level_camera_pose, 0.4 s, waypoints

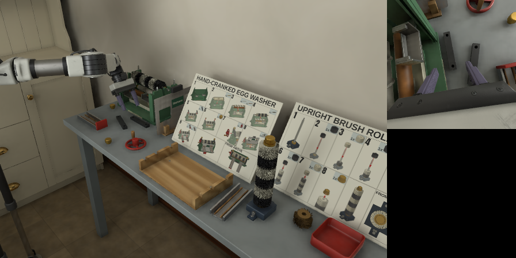R -302 681 1430, 36 85 -37, -71 -1 -71, 66. Base. Camera 1529, 0 49 87, 100 0 0
R425670607536585463429499429066 B500500500

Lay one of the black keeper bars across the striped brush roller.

R430683602536585462428499430035
